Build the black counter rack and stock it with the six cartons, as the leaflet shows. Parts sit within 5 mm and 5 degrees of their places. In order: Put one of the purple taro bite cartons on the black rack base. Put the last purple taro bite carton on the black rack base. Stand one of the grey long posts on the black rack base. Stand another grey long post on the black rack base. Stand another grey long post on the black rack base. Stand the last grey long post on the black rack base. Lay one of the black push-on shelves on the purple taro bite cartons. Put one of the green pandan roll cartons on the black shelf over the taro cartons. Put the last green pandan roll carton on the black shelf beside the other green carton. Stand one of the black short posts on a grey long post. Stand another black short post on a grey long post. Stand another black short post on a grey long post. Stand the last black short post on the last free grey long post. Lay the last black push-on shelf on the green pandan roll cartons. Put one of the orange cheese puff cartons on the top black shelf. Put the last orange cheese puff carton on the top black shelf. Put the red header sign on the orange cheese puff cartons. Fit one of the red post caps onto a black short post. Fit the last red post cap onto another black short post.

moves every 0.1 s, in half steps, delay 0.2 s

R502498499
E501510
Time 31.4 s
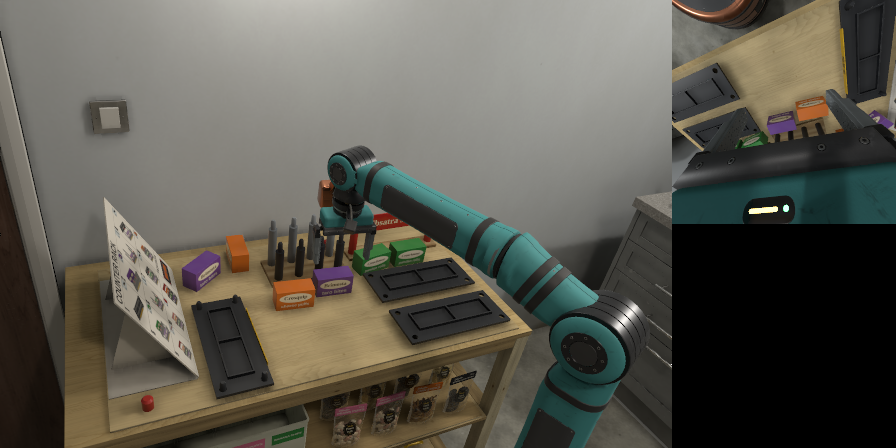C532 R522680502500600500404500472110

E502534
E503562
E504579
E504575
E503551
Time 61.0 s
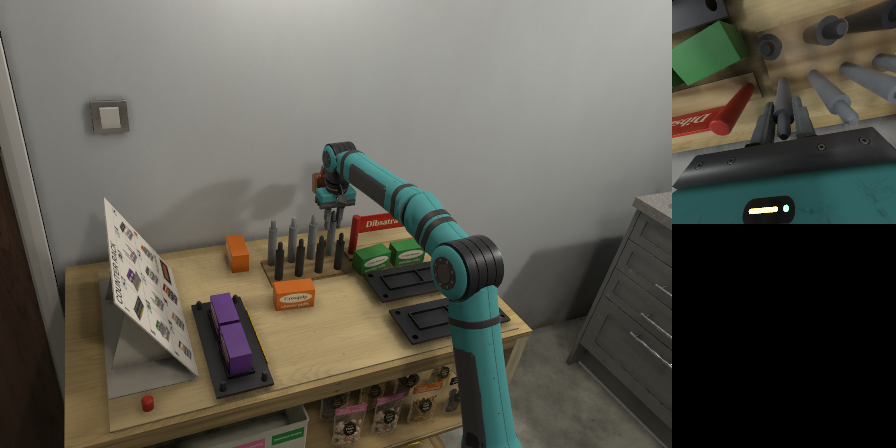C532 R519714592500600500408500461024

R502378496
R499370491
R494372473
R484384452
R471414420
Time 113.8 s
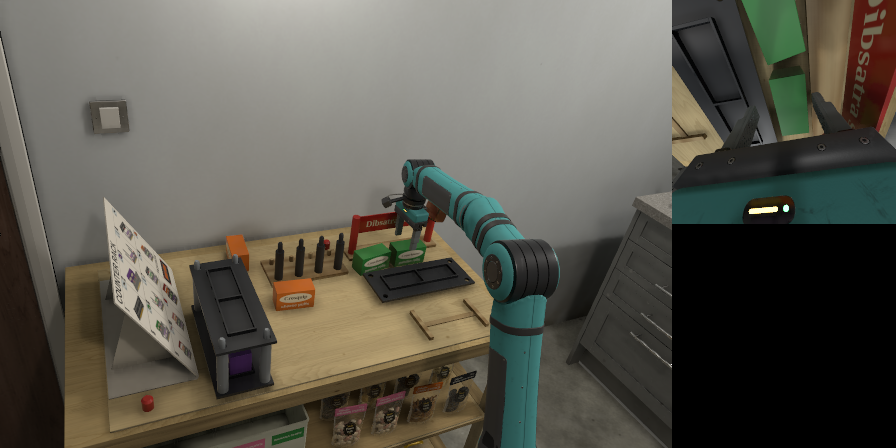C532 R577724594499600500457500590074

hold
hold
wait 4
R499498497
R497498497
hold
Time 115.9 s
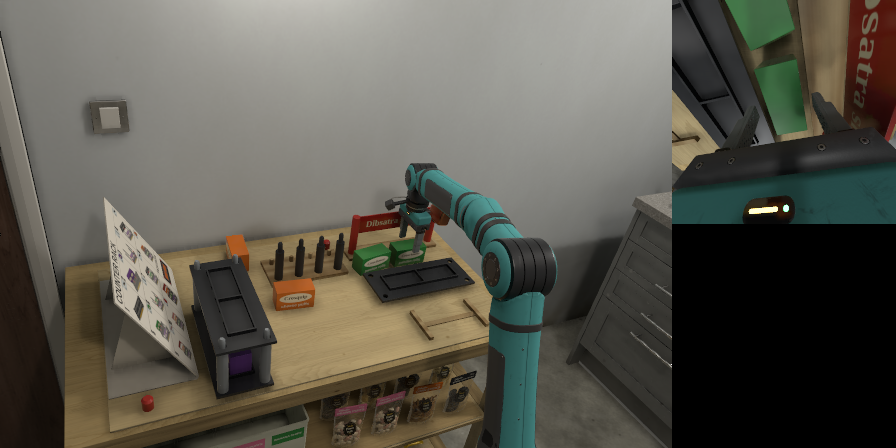C532 R580729597500600500461500592074

R500512500
R501510498
R501510498
R499512497
R499512497
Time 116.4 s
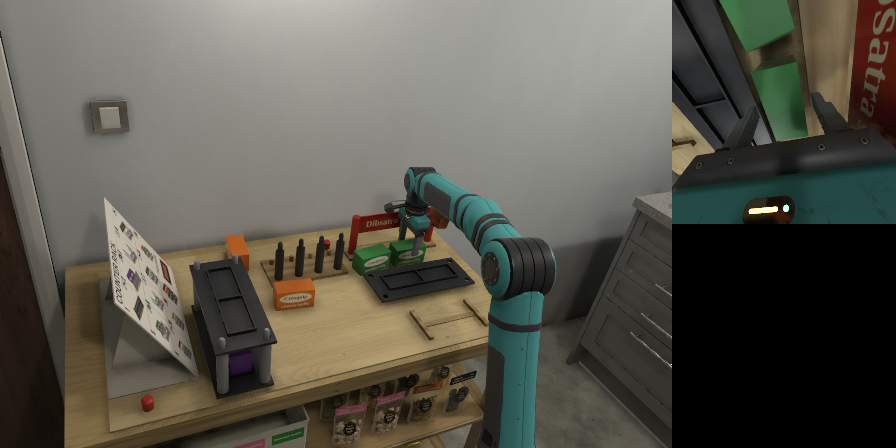C532 R580732597500600500461500592074

R501512498
R501512498
R501512498
hold
hold
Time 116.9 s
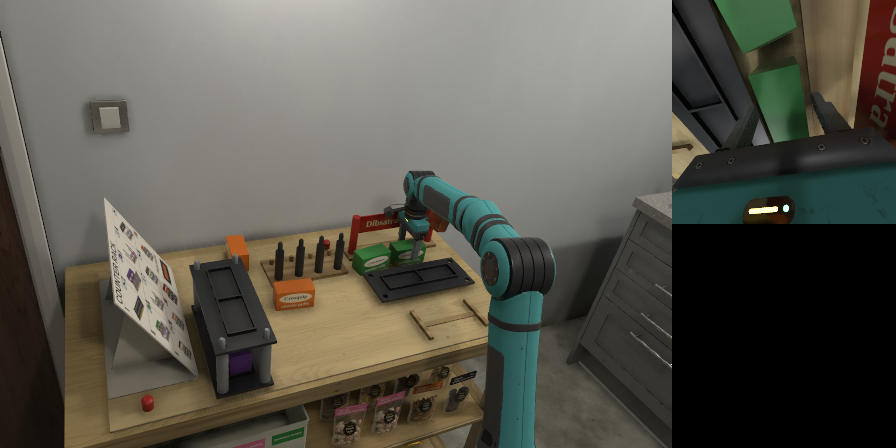C532 R580736597500600500461500592074

hold
R501498498500500500474
hold
hold
hold
R499498497502500501497
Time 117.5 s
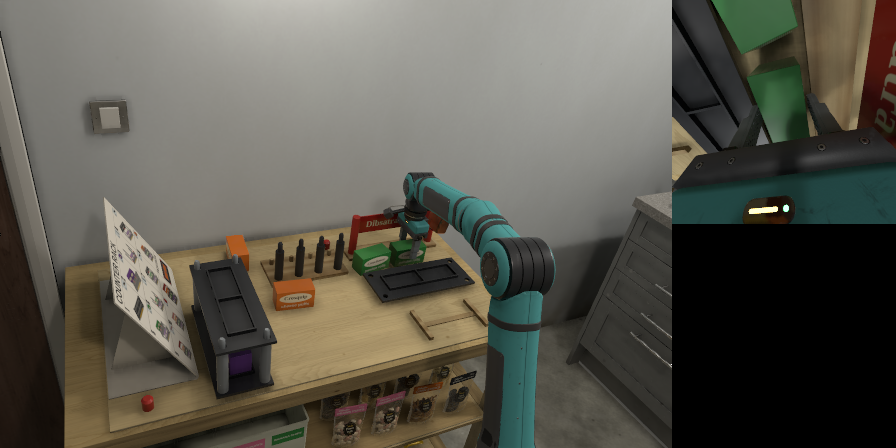C532 R580736597500600500461500592050

hold
R499494497
R500474500500500500496
R500446500500500500508
R499412497
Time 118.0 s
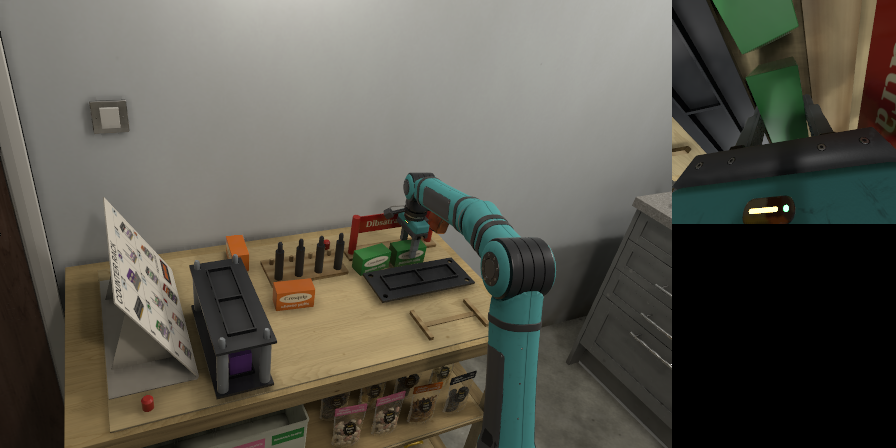C532 R580736597500600501461500592049

R498388495
R484380480500494500500
R467384464500488500500
R445412441500478500500
R426440422500472500500
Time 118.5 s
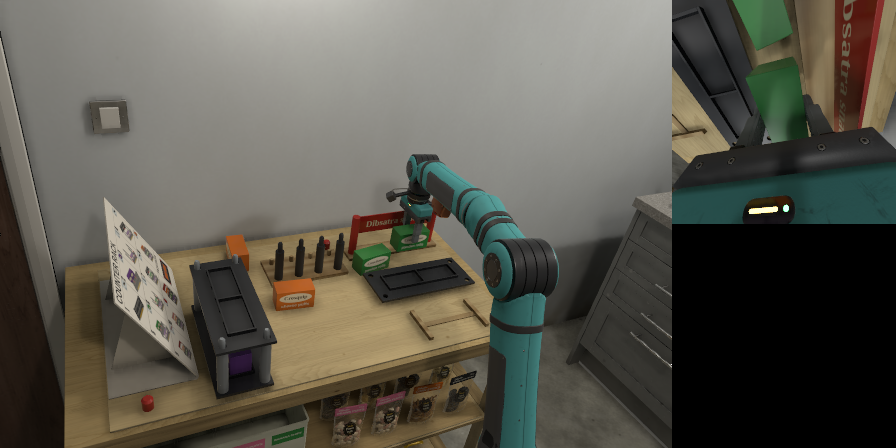C532 R579716596500600501459500591049

R416464408499468502500
R410476403499466502500
R410480403499464502500
R410482402500464500500
R409480403500464500500
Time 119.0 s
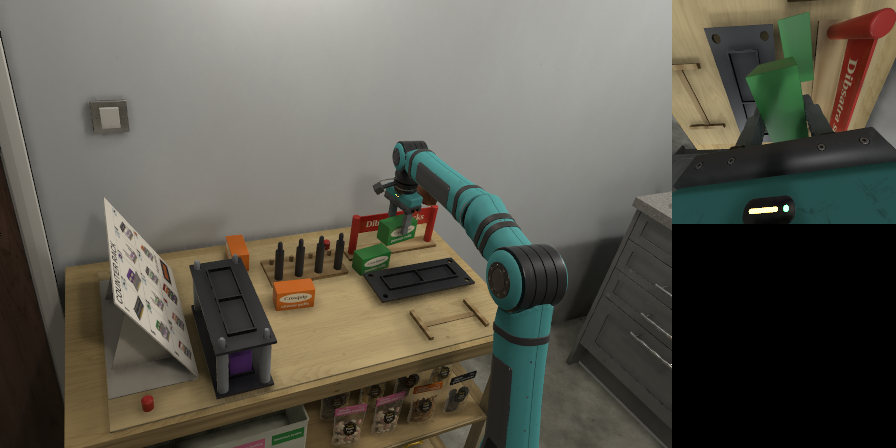C532 R564706581500600501442500582049

R410480402500464500500
R410482403499464501500
R411482402499464501500
R410482403498464501500
R409480403498464501500
